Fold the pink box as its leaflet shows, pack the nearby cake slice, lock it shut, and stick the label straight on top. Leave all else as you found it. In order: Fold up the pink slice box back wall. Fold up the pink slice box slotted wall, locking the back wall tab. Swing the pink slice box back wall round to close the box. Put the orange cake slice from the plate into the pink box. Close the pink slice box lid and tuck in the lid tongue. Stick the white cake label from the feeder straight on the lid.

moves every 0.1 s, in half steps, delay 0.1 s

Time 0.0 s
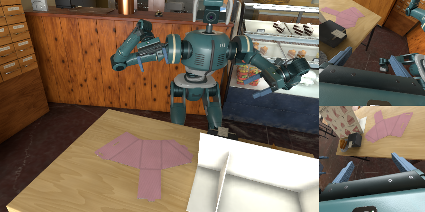C531 R498593486526568431406534498110e445613554 L603607467415553504501493600110e679619521

hold
R500494500 L500494500
R500482500e500480500 L500480500e500482500
R500464500e500464500 L500464500e500464500
R500450500e500450500 L500450500e500452500
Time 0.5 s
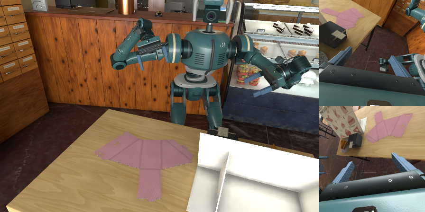C531 R498591485526568431406534498110e445611554 L603604467415553504501493600110e679617521

R500446500e497444501 L500448500e499450497
R500450500e497448501 L500450500e501452498
R500458500e500458500 L500458500e500458500
R500466500e503468499 L500466500e501462503
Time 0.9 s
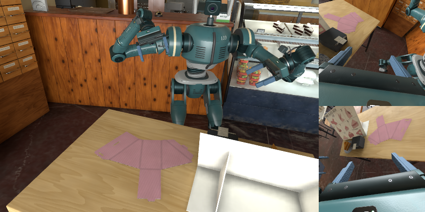C531 R498581486526568431406534498110e444599554 L603595467415553504501493600110e679607520

R500476500e505482498 L500478500e500472504
Re503494499
R500500500
hold
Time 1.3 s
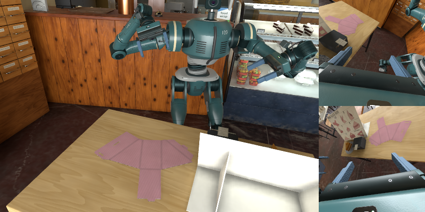C531 R498576486526568431406534498110e445595554 L603590467415553504501493600110e679601521

L500496500
hold
B501499498
B504497491
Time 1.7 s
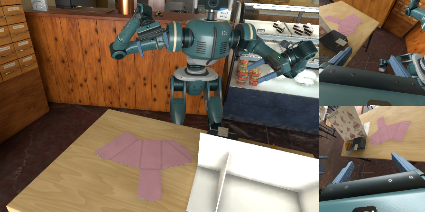C531 R498576486526568431406534498110e445595554 L603590467415553504501493600110e679601521

B509495481
B515491470
B520488460
B524484450
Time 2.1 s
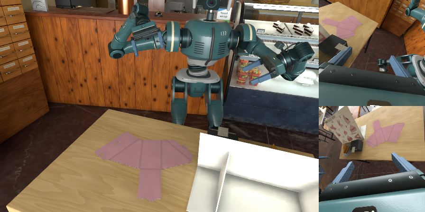C531 R490576486521568430406534504110e442595557 L593589460416553510507493600110e674601512

B528481441
B531479434
B534477429
B536475424
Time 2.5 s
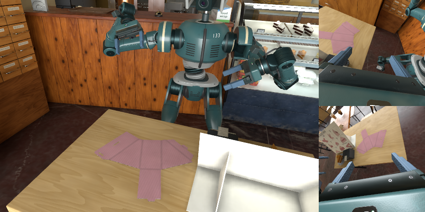C531 R466576490509568427408534521110e432595568 L563590447419553525525493597110e653601485

B537474420
B538474418
B538474418
B538474420
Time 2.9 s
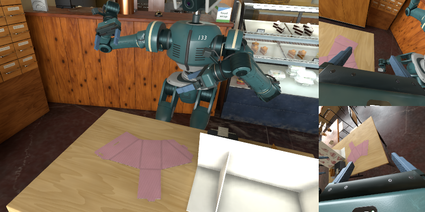C531 R440576500494568427415534539110e422595585 L526590438426553541544493590110e618601454

B536474423
B534476427
B532478432
B529481439
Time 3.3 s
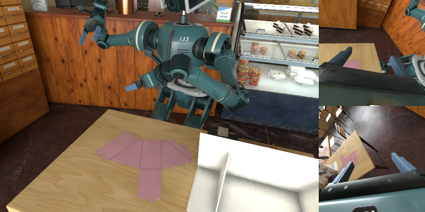C531 R413576518477568430426534557110e415595604 L483590437437553557563493577110e577601431

B525484447
B521486456
B516489466
B511493476
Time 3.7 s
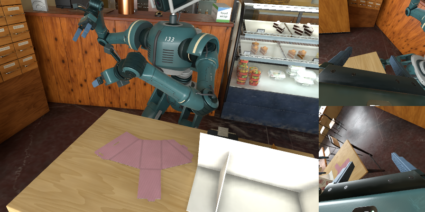C531 R397576535465568435437534569110e414595618 L452590443448553567576493565110e545601422

B506497487
hold
hold
hold
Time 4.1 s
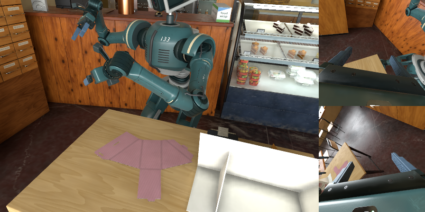C531 R394576538463568436439534572110e414595622 L446590445450553568578493563110e536601420

hold
hold
R500500500500500500470 L513522475502486482482
L529546449504472459500
L546566427507456441500
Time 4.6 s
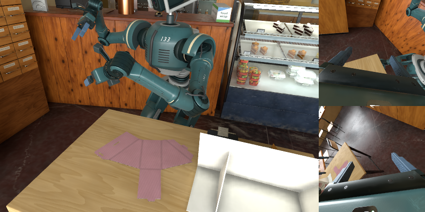C531 R394576538463568436439534572105e414595622 L447591443450555567575489565106e537601420

L556576418508444433500
L565580417509436431500
L568580421506432432500
L568576425505428436500
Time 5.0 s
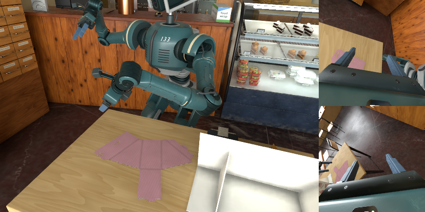C531 R394576538463568436439534572080e414595622 L458606427457573553533459585092e548597417

L570572426503424439500
L572568426502420443500
L571566428499418446500
L569562428495418451500
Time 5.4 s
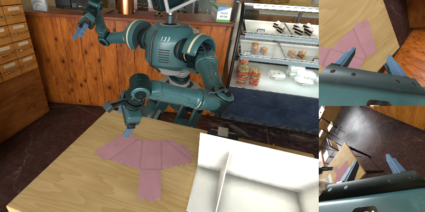C531 R394576538463568436439534572080e414595622 L472622411470589534464456583092e557595417

L568558425491416454500
L568552421487412459500
L562546418482414463500
L551536425481424470500
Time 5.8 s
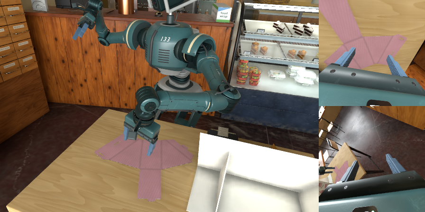C531 R394576538463568436439534572080e414595622 L487634394486598515412481544092e562594417

L539526435483438477500
L523514461488464487500
hold
hold
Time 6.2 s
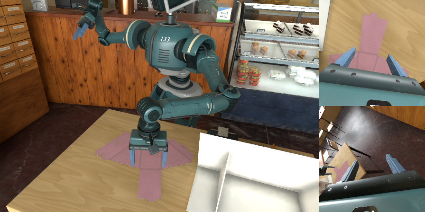C531 R394576538463568436439534572080e414595622 L495640381500600500400500502092e562593417

hold
L500500500
R499500497
R496502494497502497500
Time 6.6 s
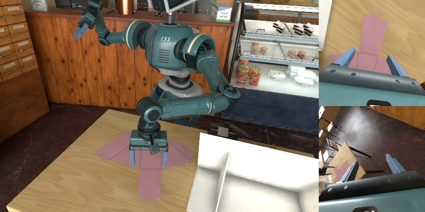C531 R394576538463568436439534572080e414595622 L495640381500600500400500502092e562593417

R491502490491504495500
R486504486488506491500e497524490
R482508479485508490500e497530486
R477508470480510486500e496530482
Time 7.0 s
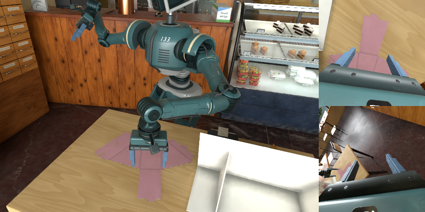C531 R393576536464566434442540571080e414597621 L495640381500600500400500502092e562593417

R475510465477512483500e498534478
R470510459475514482500e496540475
R469514450471514481500e497544467
R470516442468514477500e496548458
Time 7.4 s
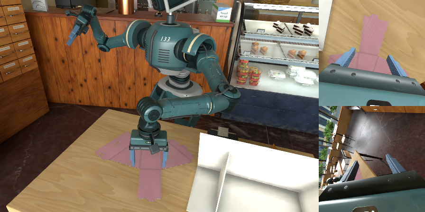C531 R386579528465557426456560567080e413604617 L495640381500600499400500502092e562593417

R472516432467514475500e496550454
R476516421465512474500e497550445
R482516410464512472500e498552437
R492516401464510472500e500552430
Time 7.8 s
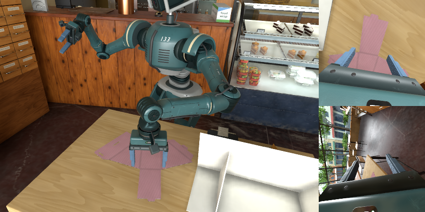C531 R380583512467544417475581553080e412614607 L495640381500600499400500502092e562593417

R502514390462506471500e502548424
R518508377461502473500e503544416
R536500368461498473500e506540408
R558492359463494474500e509532401
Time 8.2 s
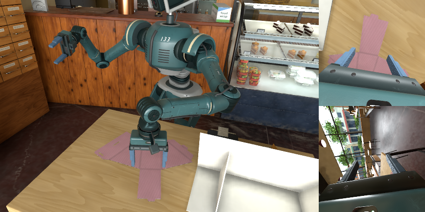C531 R382586488471527408495596529080e412624591 L495640381500600499400500502092e562593417

R581482355462490475500e511526395
R594472356462488482500e514518394
R576470375466494494500e512506409
R547470402471504509500e509496431
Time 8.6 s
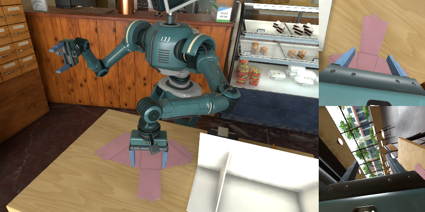C531 R398582458479505402509600503080e414629569 L495640381500600500400500502092e562594417

R530474424476510519500e507492445
R535476430476506525500e505490451
R551476431476500530500e505488453
R572478433479496535500e505486451
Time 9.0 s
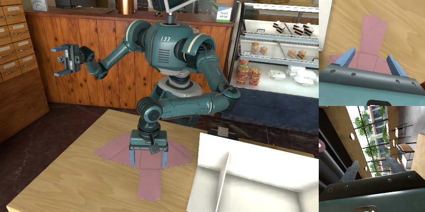C531 R405577442476487404497599487080e415628556 L495640381500600499400500502092e562593417

R589476437479490539500e505482451
R606474445479482546500e502478454
R620476453480474554500e498470459
R632490459484468560500e496466460
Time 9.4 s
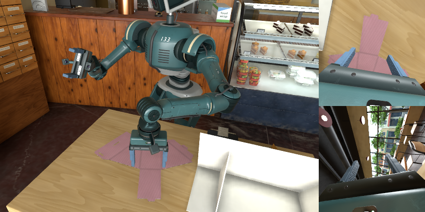C531 R426571427494465407467589468080e416624545 L495640381500600500400500502092e562593417

R638512466489464564500e495462462
R636538471497464567500e494462466
R628564477505464568500e495460466
R611584483512466566500e497462469
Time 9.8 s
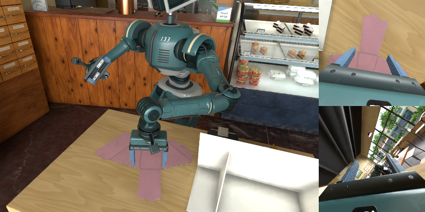C531 R452574420530464412444568453080e416617537 L495640381500600500400500502092e562593417

R590600486516468566500e498462471
R567614491521474565500e497462473
R544618495524478562500e498464476
R522618499527482559500e499464478
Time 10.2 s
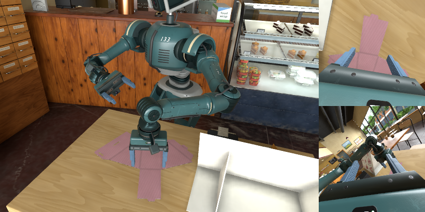C531 R473597417562501421428540444080e415610531 L495640381500600500400500502092e562593417

R502614501526486557500e501468481
R488604504526492552500e500470483
R475594504524496550500e501474485
R464580504522498544500e501472485
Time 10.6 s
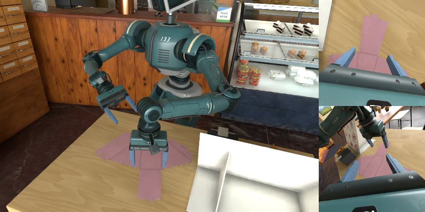C531 R474621418560540431421521443080e416603527 L495640381500600500400500502092e562593417

R462568505520500539500e502478488
R462554505515502533500
R466542505514502526500
R471532504511502521500
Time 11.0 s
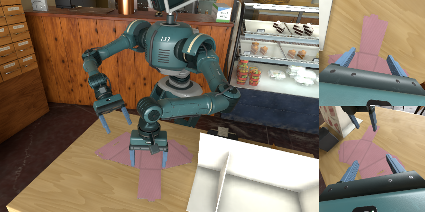C531 R466634419546564438417506445080e416599524 L495640381500600500400500502092e562593417

R477522504507502515500e501496496
R485510501503502510500
hold
R500500500502500501500
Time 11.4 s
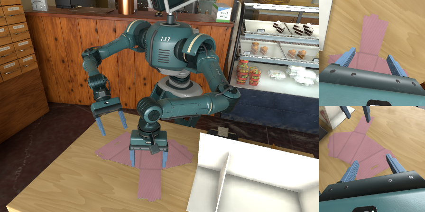C531 R461638420539570441416501446080e416597523 L495640381500600500400500502092e562593417

hold
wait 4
R502500501
hold
hold
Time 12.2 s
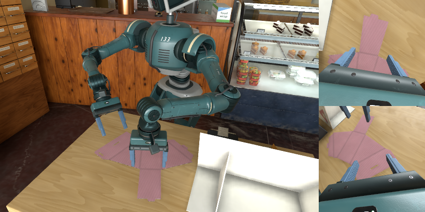C531 R462638420539571441416501446080e416597523 L495640381500600500400500502092e562593417

hold
hold
Le501482496
Le505462493
Le505456493
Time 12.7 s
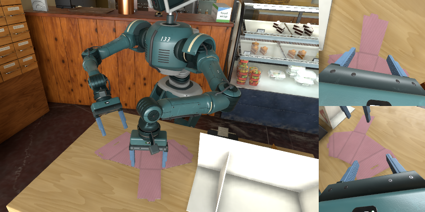C531 R462638420539571441416501446080e416597523 L495640381500600500400500503092e562592417

L500500500e501466496
Le500464496
Le499462497
Le501468498
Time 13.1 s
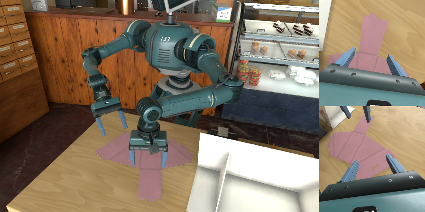C531 R462638420539571441416501446080e416597523 L495640381500600499400500503092e563584415

Re500500500 L500498500502500501500e496462499
Le494466500
Re498496499 L498498499e494462500
Le493462502
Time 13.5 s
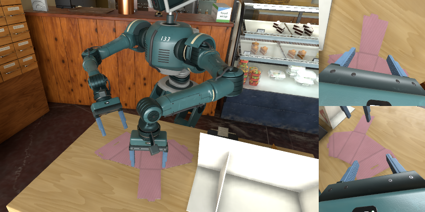C531 R462638420539571441416502446080e416597523 L495640381500600500400500502092e562576415

Le489466500
Le490462503
hold
hold
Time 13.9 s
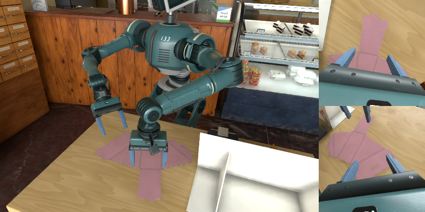C531 R462638420539571441416501446080e416596523 L495640381500600500400500503092e560568416

hold
L504524501500498500500
L508546503
L510558502498500499500
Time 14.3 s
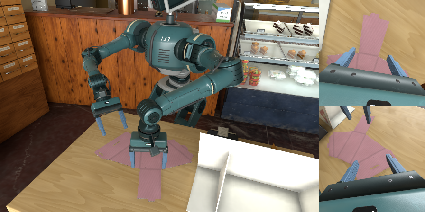C531 R462638420539571441416501446080e416596523 L496643381500600500400500502092e560568416

L508552501
L504540501
L502526501
L500514500
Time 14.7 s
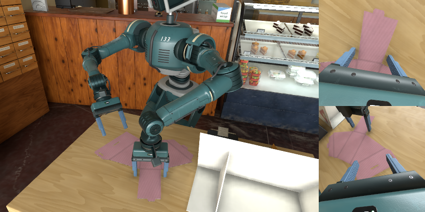C531 R462638420539571441416501446080e416596523 L497653382500600499400500502092e560572415

hold
hold
L500508500500500500478
hold
hold
